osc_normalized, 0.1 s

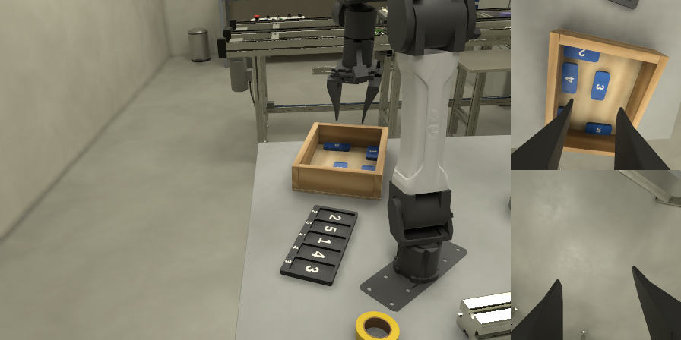R 400 -296 977, 2 1 -100, 3 100 1, 75. L 309 177 1007, 5 0 -100, 83 55 4, 47. Camera -211 806 1329, 71 -53 -47, -62 -78 -6

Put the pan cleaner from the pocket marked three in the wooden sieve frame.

done
